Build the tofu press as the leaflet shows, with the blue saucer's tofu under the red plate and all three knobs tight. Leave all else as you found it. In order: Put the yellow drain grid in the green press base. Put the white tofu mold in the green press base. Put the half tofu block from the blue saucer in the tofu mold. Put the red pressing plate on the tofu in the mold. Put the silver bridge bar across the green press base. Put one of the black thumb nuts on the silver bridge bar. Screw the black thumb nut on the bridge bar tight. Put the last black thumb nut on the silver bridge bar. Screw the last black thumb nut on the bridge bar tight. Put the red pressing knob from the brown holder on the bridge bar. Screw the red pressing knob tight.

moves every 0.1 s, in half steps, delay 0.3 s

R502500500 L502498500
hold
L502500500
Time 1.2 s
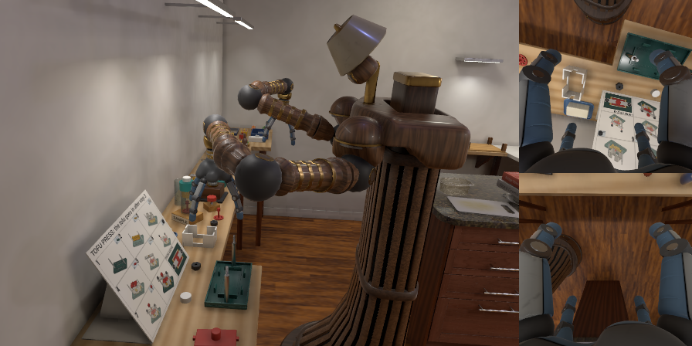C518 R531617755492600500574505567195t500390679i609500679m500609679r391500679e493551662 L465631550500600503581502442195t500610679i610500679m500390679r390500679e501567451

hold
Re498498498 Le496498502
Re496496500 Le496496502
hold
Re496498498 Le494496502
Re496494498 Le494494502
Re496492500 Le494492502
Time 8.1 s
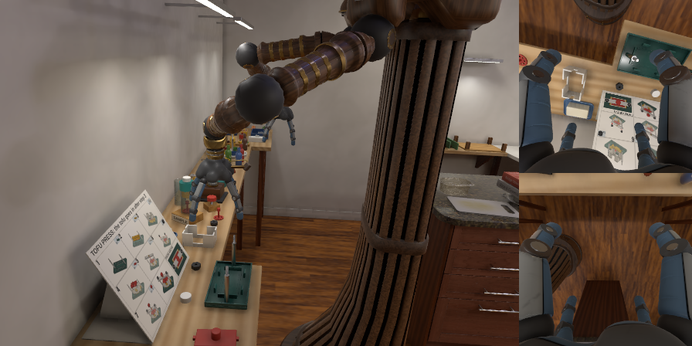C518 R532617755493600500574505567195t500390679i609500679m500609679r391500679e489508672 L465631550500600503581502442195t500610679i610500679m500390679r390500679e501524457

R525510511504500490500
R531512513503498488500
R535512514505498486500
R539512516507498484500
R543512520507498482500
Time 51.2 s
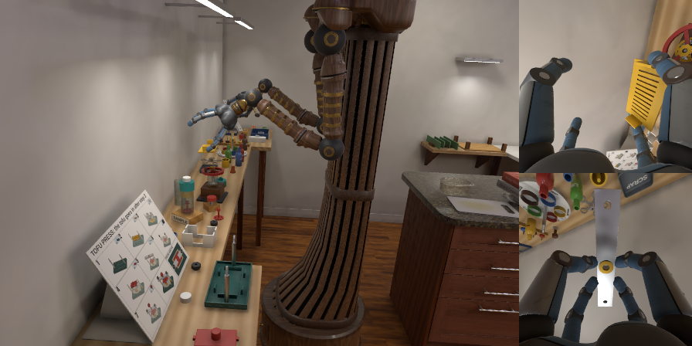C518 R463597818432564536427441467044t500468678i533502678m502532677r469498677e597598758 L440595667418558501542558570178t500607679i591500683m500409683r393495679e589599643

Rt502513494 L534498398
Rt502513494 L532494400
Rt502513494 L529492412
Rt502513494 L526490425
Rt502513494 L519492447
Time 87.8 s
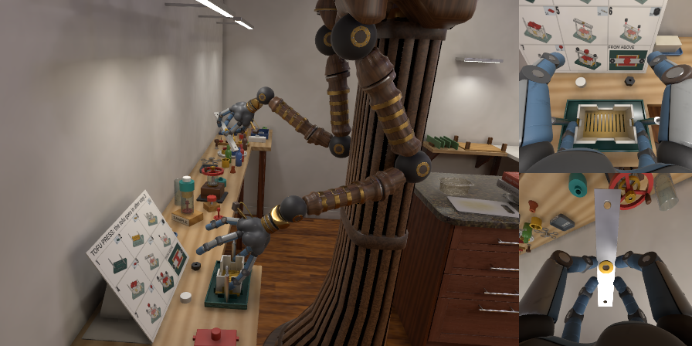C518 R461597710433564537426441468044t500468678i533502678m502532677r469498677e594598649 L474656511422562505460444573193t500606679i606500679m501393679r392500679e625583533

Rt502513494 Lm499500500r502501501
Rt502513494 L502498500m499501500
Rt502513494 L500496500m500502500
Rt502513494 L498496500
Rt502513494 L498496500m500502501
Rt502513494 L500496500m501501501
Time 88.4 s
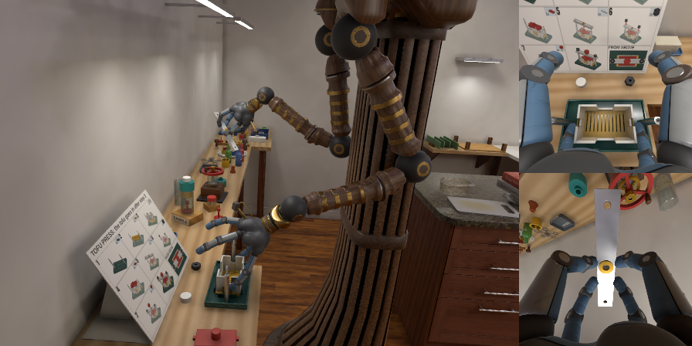C518 R461597710433564537426441468044t500468678i533502678m502532677r469498677e594598649 L474656511422562505460444573195t500607678i606500679m499391678r393500679e625583533

Rt502513494 L500496500
Rt502513494 L498496500
Rt502513494 L498494500
Rt502513494
Rt502513494 L498496498
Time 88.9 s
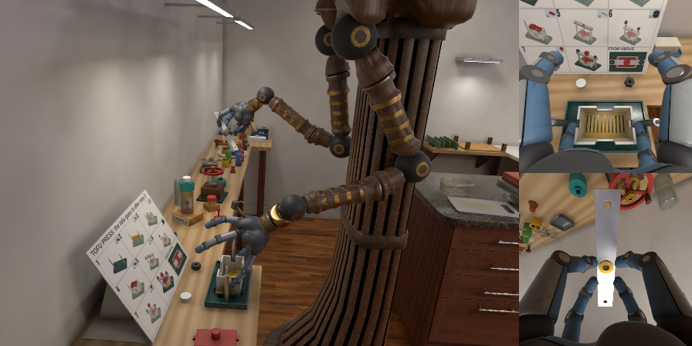C518 R461597710433564537426441468044t500468678i533502678m502532677r469498677e594598649 L473655512422562505460444573195t500607678i606500679m500393679r393500679e625583534

Rt502513494 L498496498
Rt502513494
Rt502513494
Rt502513494 L502498500
Rt502513494
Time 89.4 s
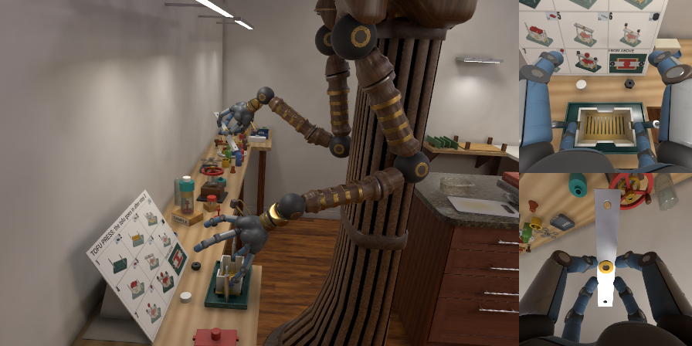C518 R461597710433564537426441468044t500468678i533502678m502532677r469498677e595598649 L472654511422562505460444573195t500607678i606500679m500393679r393500679e624584534

Rt502513494
Rt502513494
Rt502513494
Rt502513494 L502498500
Rt502513494 L506492498
Rt502513494 L514482499e514492497
Rt502513494 L524470497e526484497
Rt502513494 L536458498e536476502
Rt502513494 L546448500496500500500e546466508
Rt502513494 L556448503494502498500e554458511
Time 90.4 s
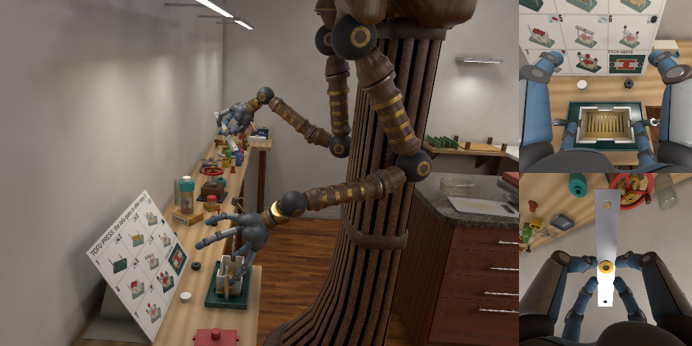C518 R461597710433564537426441468044t500468678i533502678m502532677r469498677e594598649 L475651511422562505460444573195t500607678i606500679m500393679r393500679e628582534

Rt502513494 L566452509490504496500
Rt502513494 L569458517484506493500
Rt502513494 L559462529478510491500e549452524
Rt502513494 L538466536475514489500e536464506
Rt502513494 L504466544475518489500e506494492
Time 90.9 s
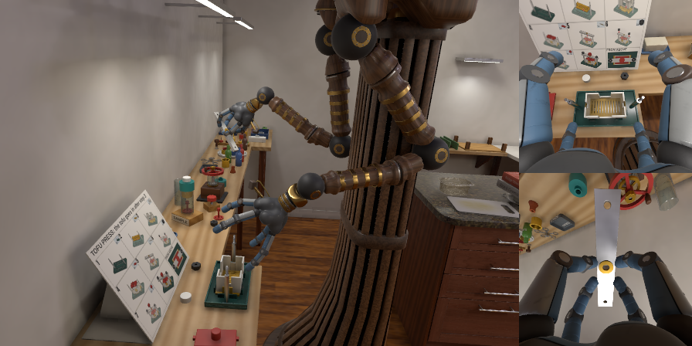C518 R461597710432564537426441468044t500468678i533502678m502532677r469498677e595598649 L491638513424565502460452578195t500607678i606500679m500393679r393500679e642570539

Rt502513494 L468466547479520487500e473530489
Rt502513494 L436468543483520487500e435564485
Rt502513494 L414470540489518487500e405584479
Rt502513494 L404478533493516488500
Rt502513494 L403484527494514490500
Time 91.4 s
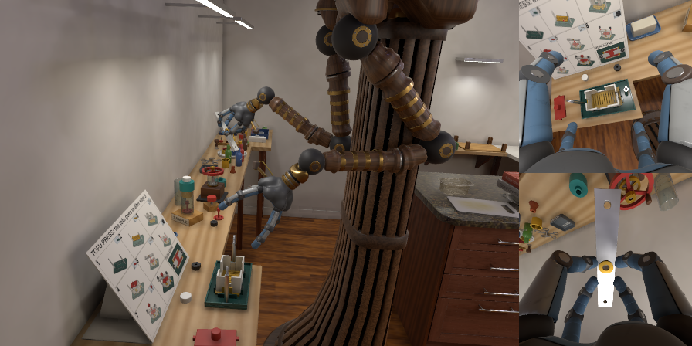C518 R462597710432564537426441468044t500468678i533502678m502532677r469498677e594598649 L489628525432573498470475592195t500607678i606500679m500393679r393500679e640572538

Rt502513494 L415500522496510492500
Rt502513494 L433516517496508492500
Rt502513494 L457532510
Rt502513494 L478540505500502498500
Rt502513494 L494536502
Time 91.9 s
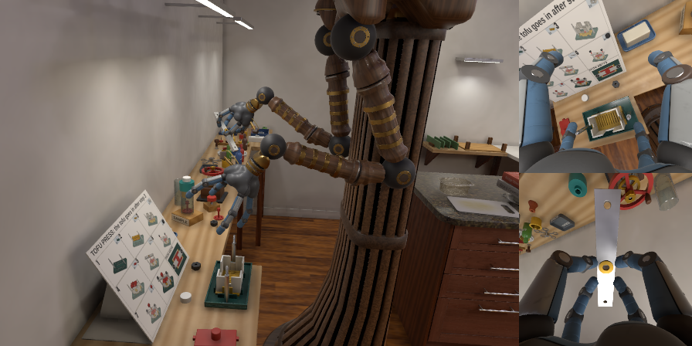C518 R461597710433564537426441468044t500468678i533502678m502532677r469498677e594598649 L465627532439579501479483596195t500607678i607500679m500393679r393500679e610591534

Rt502513494 L502526500
Rt502513494 L504516498
Rt502513494
Rt502513494
Rt502513494
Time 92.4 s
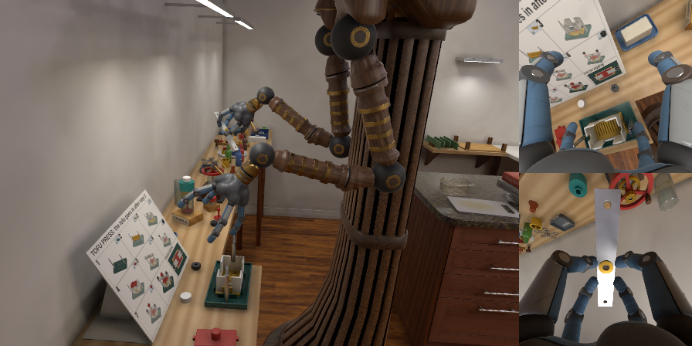C518 R461597710433564537426441468044t500468678i533502678m502532677r469498677e595598649 L462636533440580501480484597195t500607678i607500679m500393679r393500679e607593534

Rt502513494 Lt500501499i500500499m500499499r499500499
Rt502513494 Li494500502m500506502r506500502
Rt502513494 Li494500502
Rt502513494 Lt500499500i494500502m500506502r506500502
Rt502513494 Li494500502m500506502r506500502
Rt502513494 Li495500501m500506501r506500501
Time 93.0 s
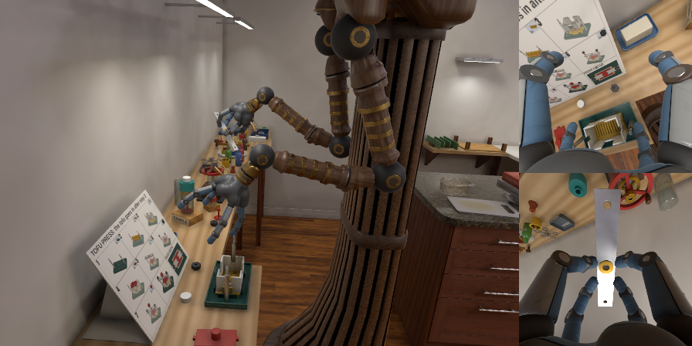C518 R461597710433564537426441468044t500468678i533502678m502532677r469498677e595598649 L462636533440580501480483597193t500608678i604500680m500395680r395500680e607592534

Rt502513494 Lt500498501m500506502r506500502
Rt502513494 Li498500500m500506501r506500501
Rt502513494 Li498500500m500506501r506500501
Rt502513494 Lt500499500i498500500m500506501r506500501
Rt502513494 Lt500499500i498500500m500506501r506500501
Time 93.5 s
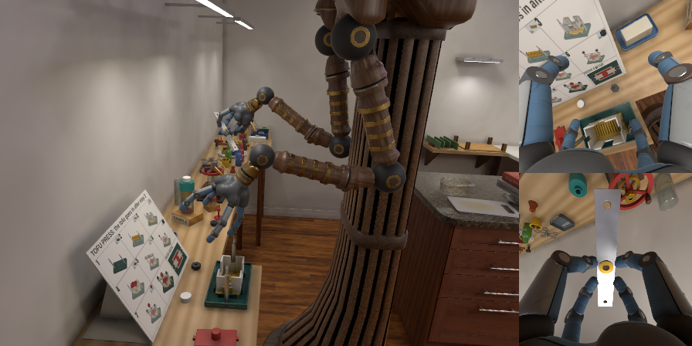C518 R461597710433564537426441468044t500468678i533502678m502532677r469498677e594598649 L462636533440580501480483597182t500606678i596500682m500404682r404500682e607593534

Rt502513494 Lt500498500i498500500m500506501r506500501
Rt502513494 Lt500497500i498500500m500506501r506500501
Rt502513494 L504498500t500496500i498500500m500506501r506500501
Rt502513494 L508494504498504502500t500496500i498500500m500506501r506500501
Rt502513494 L514486511496508502500t500495500i498500500m500505500r506500500
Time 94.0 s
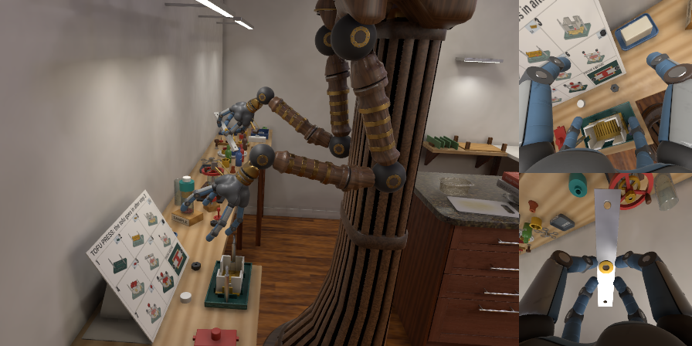C518 R461597710433564537426441468044t500468678i533502678m502532677r469498677e594598649 L462636533440580501480483597169t500603679i593500682m500414684r414500684e607592534

Rt502513494 L523478521494514504500t500495500i498500500m500504500r504500500
Rt502513494 L529470531490518506500t500497500i498500500m500503500r503500500
Rt502513494 L526466541488524507500i498500500m500503500r503500500e531486477
Rt502513494 L518466549488528509500t500501500i498500500e521490471
Rt502513494 L503474552488530509500t500502500i498500500m500502500r502500500
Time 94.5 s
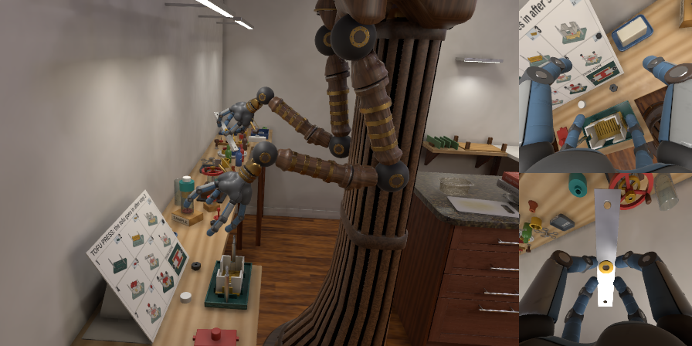C518 R461597710433564537426441468044t500468678i533502678m502532677r469498677e595598649 L465632537439579503488487598155t500596679i590500682m500421684r421500684e612590533

Rt502513494 L488480551490528508500i498500500m500502500r502500500
Rt502513494 L476486551490528506500t500502500i498500500
Rt502513494 L470490551488528503500i498500500
Rt502513494 L464494546484524497500i498500500m500501500
Rt502513494 L460498544482522491500r501500499
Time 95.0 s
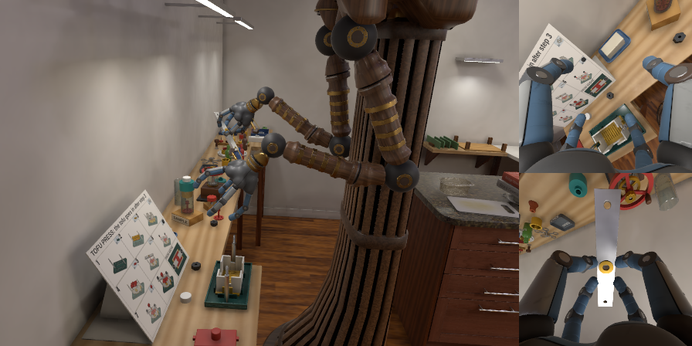C518 R461597710432564537426441468044t500468678i533502678m502532677r469498677e594598649 L466625551434575510514499599154t500597679i588500682m500424684r424500684e612591527

Rt502513494 L456502542483520483500i498500499
Rt502513494 L452502538481518477500m500501499r501500499
Rt502513494 L450502536479518475500i498500499r502500499
Rt502513494 L450504536479518473500i497500500m500501500r503500500
Rt502513494 L450508536481516473500t500501500i497500500m500502500r503500500
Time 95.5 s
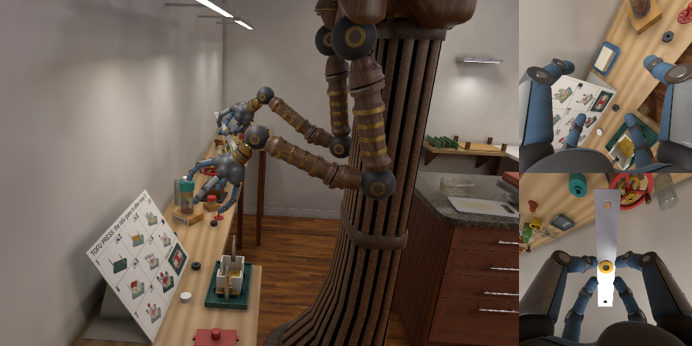C518 R461597710433564537426441468044t500468678i533502678m502532677r469498677e594598649 L454625564443582511536512592154t500598679i585500681m500425684r426500684e586599528

Rt502513494 L448516536483516475500i497500500r503500500
Rt502513494 L444532531485516475500
Rt502513494 L441546529487516477500i498500499m500502499
Rt502513494 L437562527489514479500r501500499
Rt502513494 L435572525491514482500i498500499
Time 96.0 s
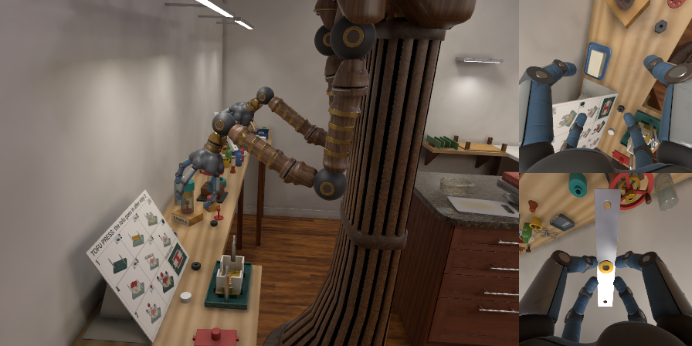C518 R461597710433564537426441468044t500468678i533502678m502532677r469498677e595598649 L440629574466594502554518582153t500600679i581500681m500427684r430500683e551600536

Rt502513494 L435578525491514482500i497500499m500502499r501500499
Rt502513494 L435578525493514482500r502500499
Rt502513494 L443570523495512484500i497500499m500503499r503500499
Rt502513494 L451558520497510488500i498500500m500503499
Rt502513494 L465542514498508492500r503500499
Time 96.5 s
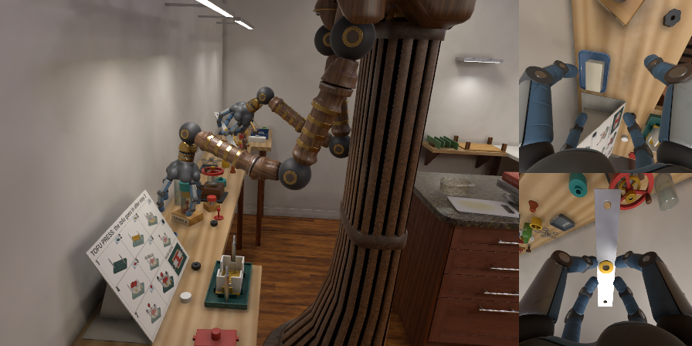C518 R461597710433564537426441468044t500468678i533502678m502532677r469498677e595598649 L423649581486599494568514572150t500600679i577500679m500430682r432500682e524592543

Rt502513494 L480526509500506496500m500503499
Rt502513494 L492512502r503500499
Rt502513494 L500502498500500500500m500503499
Rt502513494 Lr502500499
Rt502513494 Lm500503499r502500499
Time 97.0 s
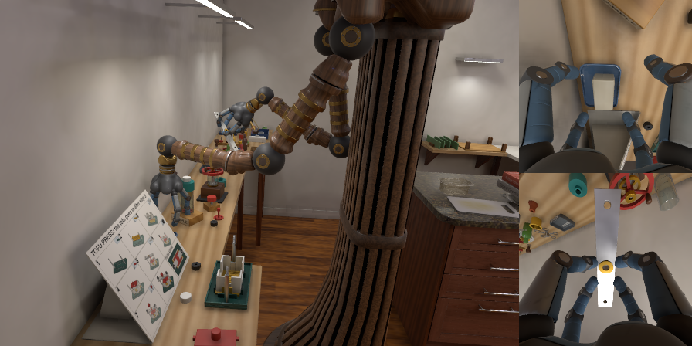C518 R461597711433564537426441468044t500468678i533502678m502532677r469498677e595598649 L412661586496600491575509566146t500600679i575500679m500434681r436500681e510585548

Rt502513494 Lr502500499
Rt502513494 Lm500502499r502500499
Rt502513494 Lm500502499
Rt502513494 L500498496m500502499
Rt502513494
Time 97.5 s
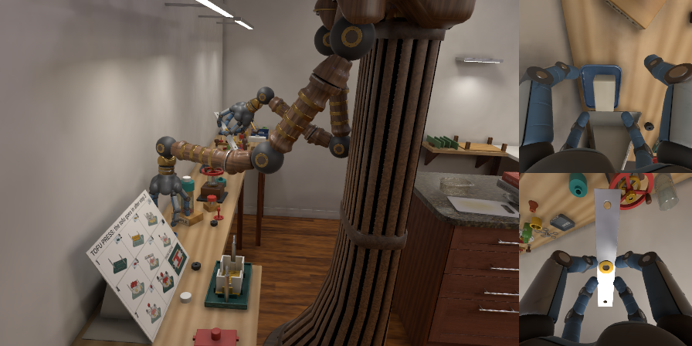C518 R461597710433564537426441468044t500468678i533502678m502532677r469498677e595598649 L412661586496600491575509566142t500600679i575500679m500438680r439500679e510585548

Rt502513494
Rt502513494
Rt502513494
Rt502513494 L502502498t500498500
Rt502513494 L502508498
Rt502513494 L502520498
Rt502513494 L502532496502502500500
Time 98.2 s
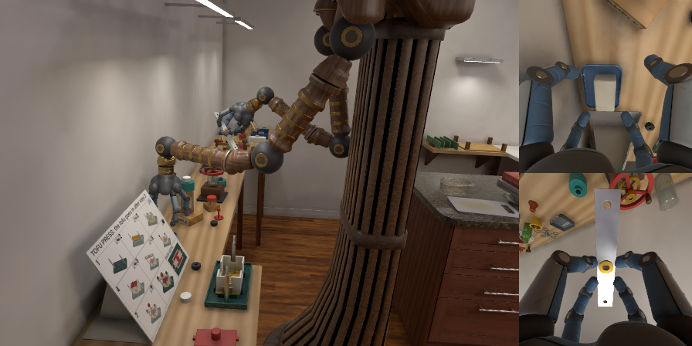C518 R461597710433564537426441468044t500468678i533502678m502532677r469498677e595598649 L412662585496600491575509566139t500599679i575500679m500440679r440500679e510585548

Rt502513494 L500540496
Rt502513494 L500544496
Rt502513494 L500542498
Rt502513494 L502534498
Rt502513494 L502522498
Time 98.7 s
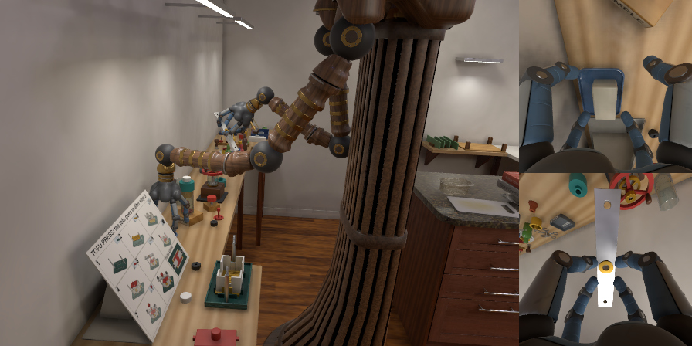C518 R461597710433564537426441468044t500468678i533502678m502532677r469498677e595598649 L411671585496600492575508565138t500598679i575500679m500440679r440500679e508584548

Rt502513494 L502514498
Rt502513494 L502506498
Rt502513494
Rt502513494
Rt502513494
